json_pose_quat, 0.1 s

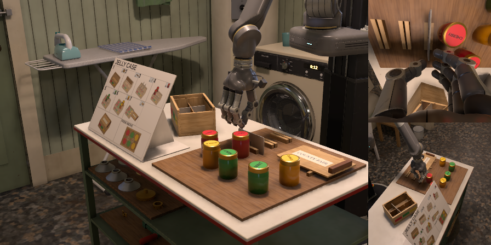R 522 269 106, 7 2 -100, 95 30 7, 12, tips 0 -19 175, 30 17 178, 0 17 178, -30 17 178. Base. Camera 1110 1615 610, -27 -91 -33, -95 29 -4
{"arm": {"position": [0.522, 0.269, 0.106], "rotation": [0.023, 0.590, 0.806, 0.029], "gripper": 0.012, "thumb": [0.000, -0.019, 0.175], "index": [0.030, 0.017, 0.178], "middle": [0.000, 0.017, 0.178], "ring": [-0.030, 0.017, 0.178]}, "base": [0.000, 0.000, 0.000]}

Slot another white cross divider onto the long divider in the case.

{"arm": {"position": [0.522, 0.269, 0.103], "gripper": 0.013, "thumb": [0.000, -0.019, 0.176], "middle": [0.000, 0.016, 0.178], "ring": [-0.030, 0.018, 0.178]}}
